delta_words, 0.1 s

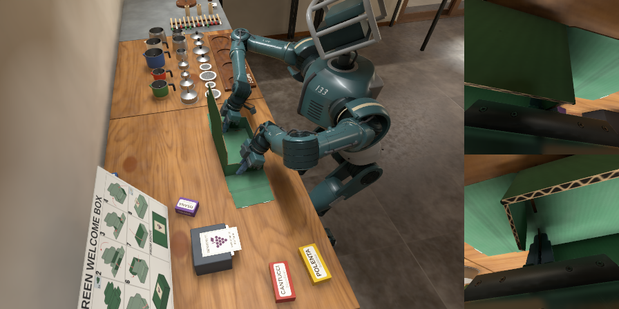R -59 882 980, -38 92 -9, 25 0 -97, 2. L 5 885 745, -53 84 -14, 25 0 -97, 2. Base. Camera 1685, -2 73 68, 100 2 0

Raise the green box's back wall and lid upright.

R left 1 down 2 away 2 tipaway 1 tipright 2 open 37 L down 13 cw 1 tipleft 1 close 2
